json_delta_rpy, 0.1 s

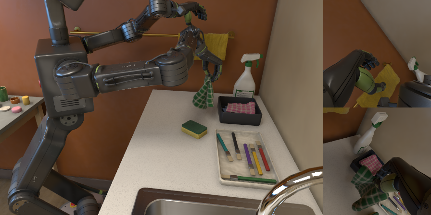R 615 -139 1106, 3 0 -100, 98 -21 3, 0, tips 16 47 122, 17 59 126, 4 52 125, -12 49 121, -27 51 109. L 595 -41 1327, 65 16 -74, -72 -18 -67, 52, tips 15 -14 124, 21 -80 125, 4 -81 125, -12 -81 122, -27 -82 109. Base. Camera 30 -1000 1483, 33 82 -46, 93 -37 0

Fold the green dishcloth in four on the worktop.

{"right": {"position": {"x": -2.8, "y": -2.8, "z": 10.6}, "rotation": {"roll": 0.0, "pitch": 0.2, "yaw": 1.3}}}
